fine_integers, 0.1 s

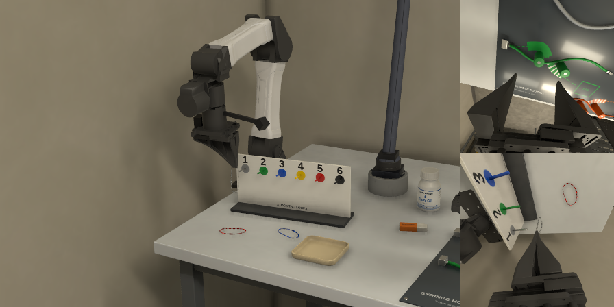R 272 -304 134, -6 0 -100, 100 -2 -6, 0. L 399 292 111, 3 -2 -100, 2 100 -2, 75. Camera 1826 417 748, -86 -40 -33, -41 91 -4
27192,-30379,13375,-22093,-21673,676,0,39944,29211,11149,374,31125,-368,7500

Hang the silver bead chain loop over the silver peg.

25694,-30272,13089,-22164,-21573,687,0,39945,29206,11149,376,31125,-368,7500
